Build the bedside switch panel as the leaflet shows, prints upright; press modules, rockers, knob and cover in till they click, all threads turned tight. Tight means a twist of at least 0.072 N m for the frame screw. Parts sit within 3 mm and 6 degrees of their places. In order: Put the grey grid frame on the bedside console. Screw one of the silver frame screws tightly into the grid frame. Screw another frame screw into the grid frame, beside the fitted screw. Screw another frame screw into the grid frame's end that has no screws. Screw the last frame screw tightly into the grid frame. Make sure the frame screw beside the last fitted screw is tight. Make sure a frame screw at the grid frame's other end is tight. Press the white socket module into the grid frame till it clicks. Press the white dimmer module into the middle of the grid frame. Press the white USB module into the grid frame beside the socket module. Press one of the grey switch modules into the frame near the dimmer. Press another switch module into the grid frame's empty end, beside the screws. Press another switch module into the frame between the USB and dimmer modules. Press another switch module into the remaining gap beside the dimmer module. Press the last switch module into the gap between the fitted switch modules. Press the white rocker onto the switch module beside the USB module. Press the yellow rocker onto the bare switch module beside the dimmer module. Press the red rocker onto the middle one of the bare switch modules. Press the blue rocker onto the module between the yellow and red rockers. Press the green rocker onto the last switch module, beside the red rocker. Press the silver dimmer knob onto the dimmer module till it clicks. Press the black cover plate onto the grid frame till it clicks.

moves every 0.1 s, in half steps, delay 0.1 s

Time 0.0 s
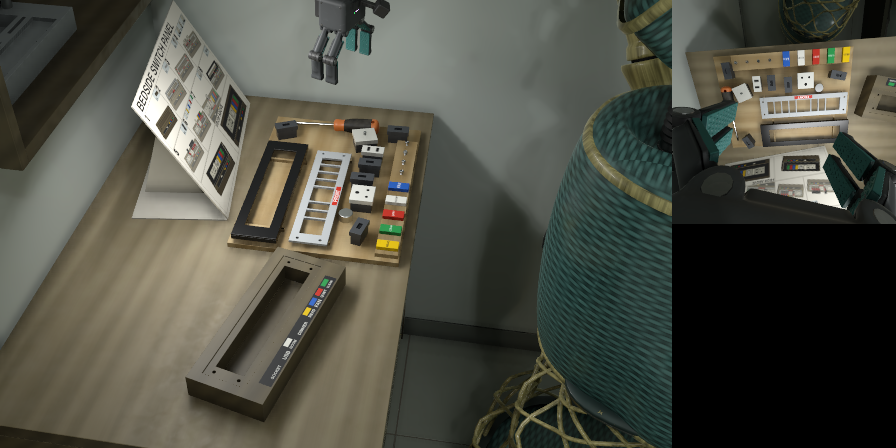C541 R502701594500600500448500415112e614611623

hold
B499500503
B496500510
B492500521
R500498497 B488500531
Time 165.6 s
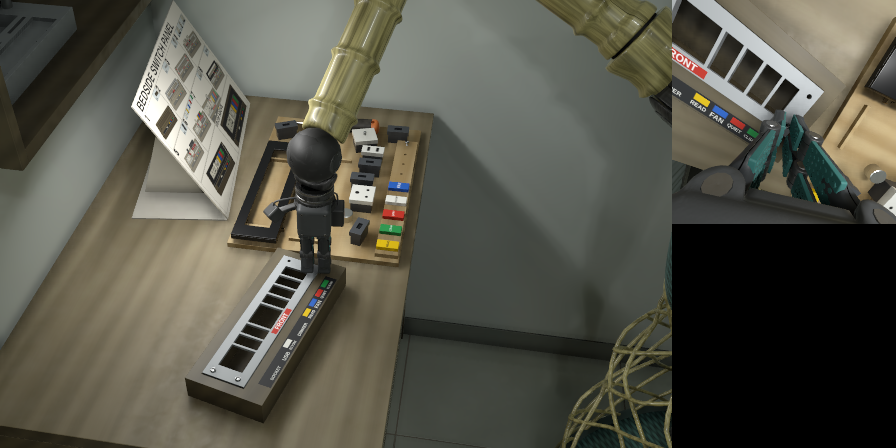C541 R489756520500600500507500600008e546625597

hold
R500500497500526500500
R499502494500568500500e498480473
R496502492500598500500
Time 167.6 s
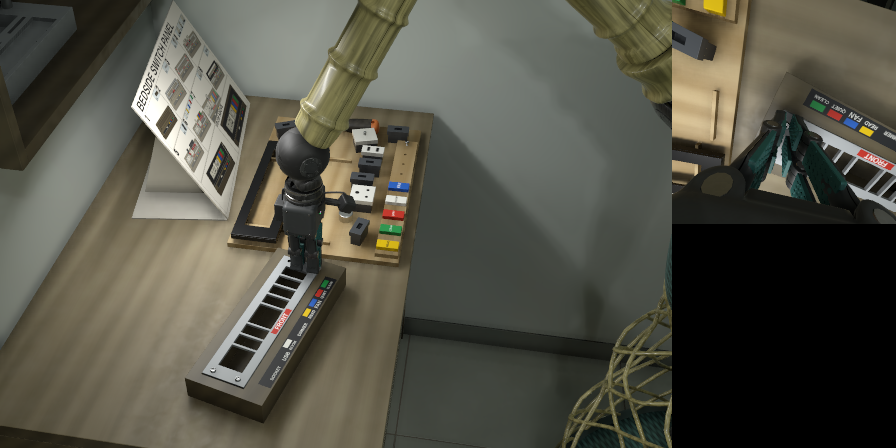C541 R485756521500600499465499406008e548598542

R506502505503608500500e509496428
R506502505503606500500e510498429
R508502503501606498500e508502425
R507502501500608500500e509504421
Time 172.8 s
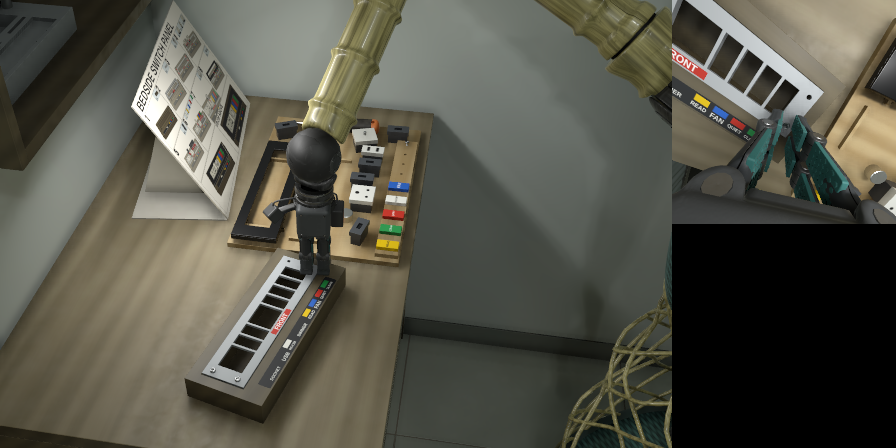C541 R489756520500600500507500600008e546626598

hold
R501500498500508500500
R499500494500544500500
R499502492500582500500e498476468
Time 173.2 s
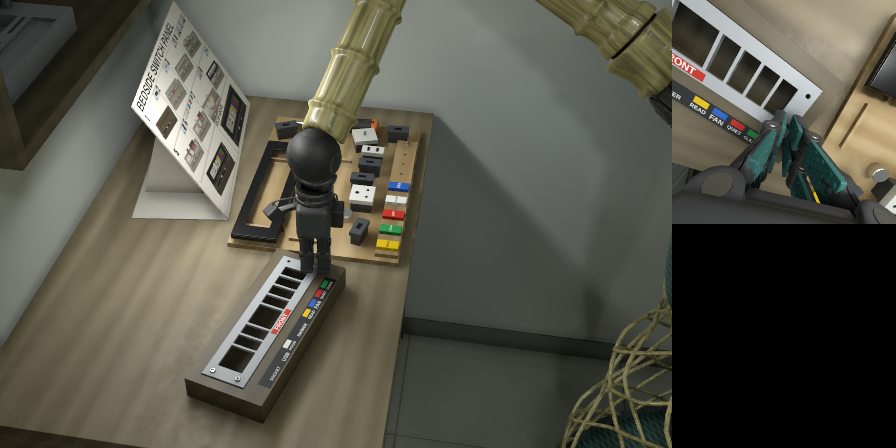C541 R489756520500600500514500599008e546626597

R497504490500600500500
R495504491500606500500
R493504492500608500500e496464446
R493504492500608500500e498466445
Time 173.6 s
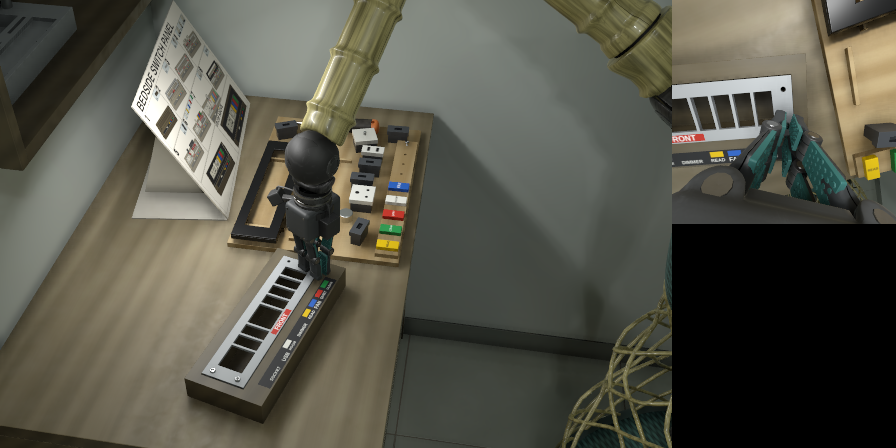C541 R488756519500600500579500562008e545619588

R492504494500608500500e498462438
R491504495500608500500e500462432
R491504498500608500500e502464430
R490504500502608501500e503466428
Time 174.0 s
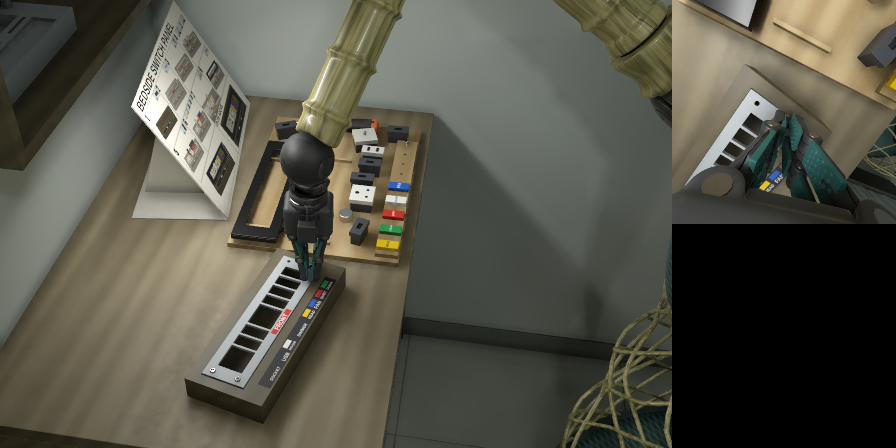C541 R486756518501600500599499485008e545611576

R492504501502608501500
R492504504500608503500
R493504505499610502500
R495504506500608500500
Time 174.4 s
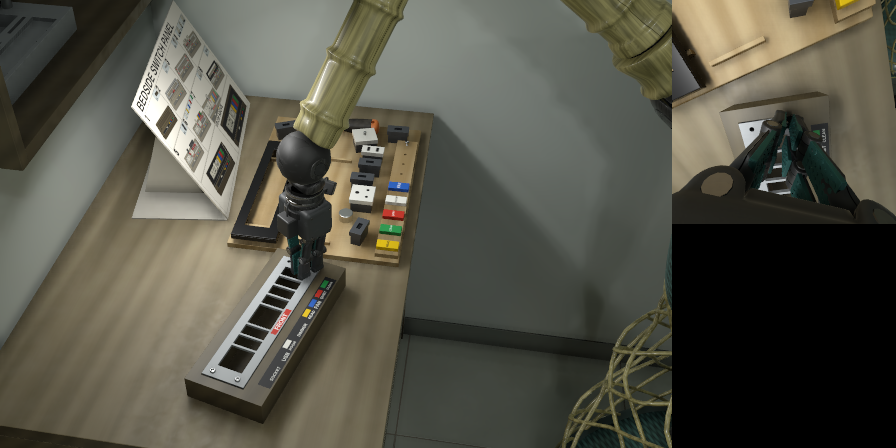C541 R485756519500600500556499417008e546604561

R498504506503608500500
R498504506503608500500
R501504506502606501500e507488429
R502504507500608500500
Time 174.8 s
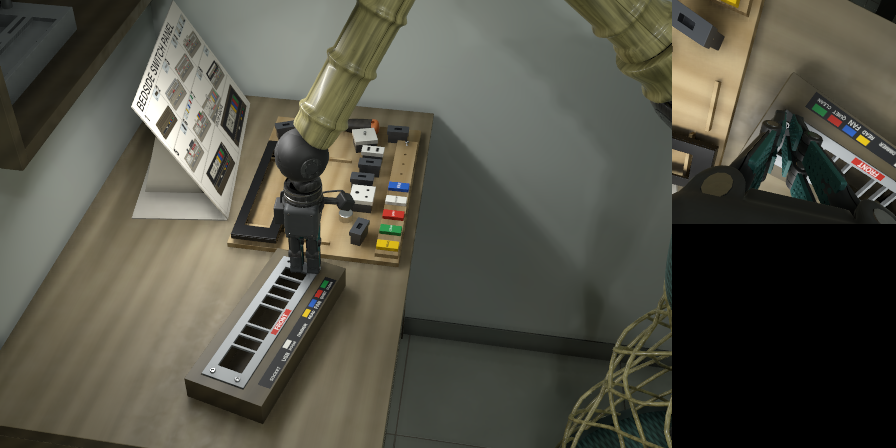C541 R484756521501600500478500402008e548599545

R505504507500610500500
R506504505501610498500
R508504503501610498500
R507504501501608498500
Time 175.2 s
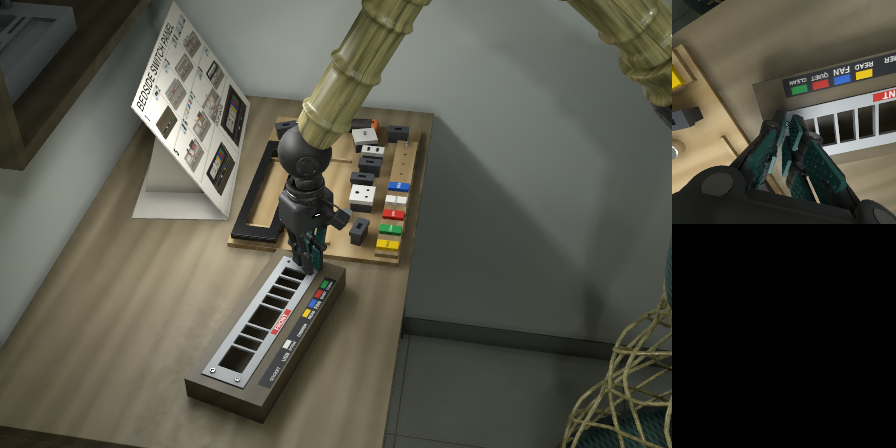C541 R486756522500600499408500460008e550597526

R507504501501608498500
R508504499500608500500e511506425
R508504496500608500500
R508504496500606500500
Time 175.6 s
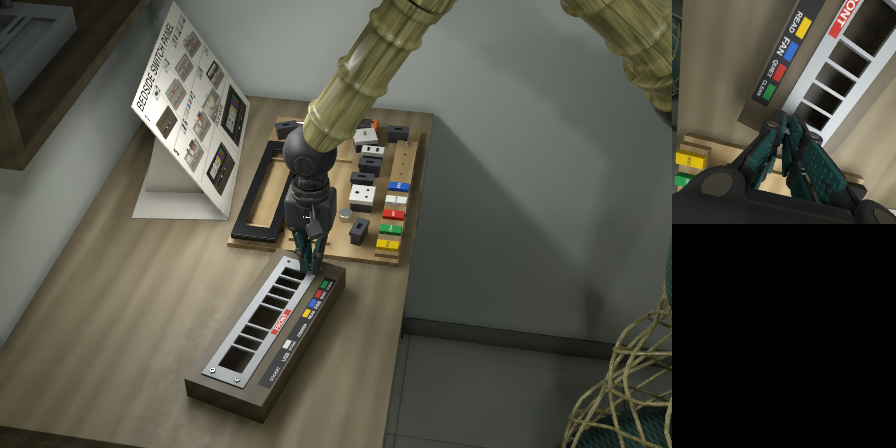C541 R487756522500600499404500530008e552597514

R505504497501586498500
R502504497501564498500e504516452
R501504498500536500500
R500504500500512500500
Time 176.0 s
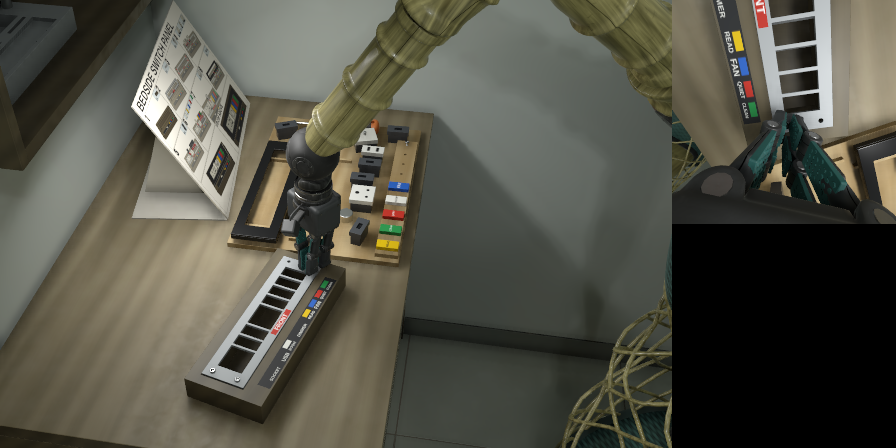C541 R488756522500600500438500578008e555600500

hold
hold
R500504500500498500511
hold
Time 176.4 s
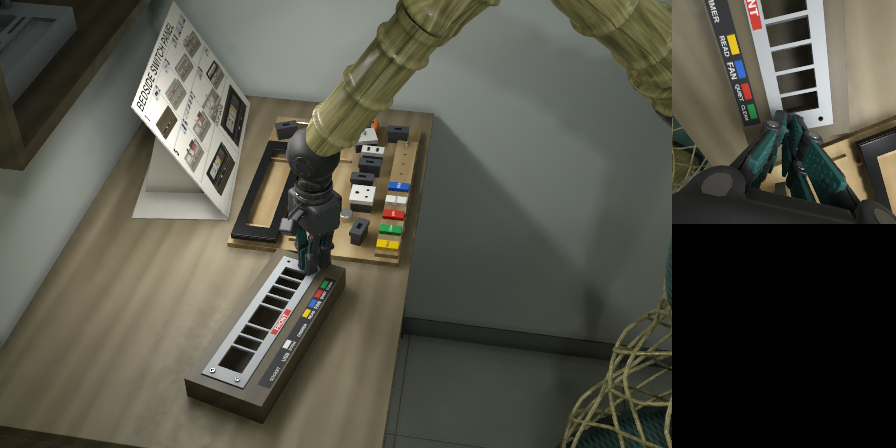C541 R488756522500600500439500579008e555600499

hold
hold
R501498498
R503486500
